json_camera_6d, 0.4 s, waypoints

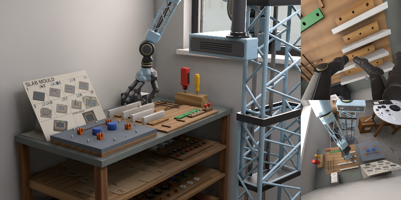R -20 -4 2557, 0 97 25, -90 11 -42, 12, tips 0 -19 176, 30 125 157, 0 16 178, -30 125 157. Base. Camera 1543, -1 -97 -23
{"arm": {"position": [-0.020, -0.004, 2.557], "rotation": [0.428, 0.227, -0.875, -0.904, 0.106, -0.415], "gripper": 0.012, "thumb": [0.000, -0.019, 0.176], "index": [0.030, 0.125, 0.157], "middle": [0.000, 0.016, 0.178], "ring": [-0.030, 0.125, 0.157]}, "base": [0.000, 0.000, 0.000]}

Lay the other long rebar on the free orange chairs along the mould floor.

{"arm": {"position": [0.067, -0.033, 2.675], "rotation": [0.720, 0.170, -0.673, -0.694, 0.174, -0.698], "gripper": 0.012, "thumb": [0.000, -0.018, 0.176], "index": [0.030, 0.126, 0.156], "middle": [0.000, 0.017, 0.178], "ring": [-0.030, 0.125, 0.157]}, "base": [0.000, 0.000, 0.000]}
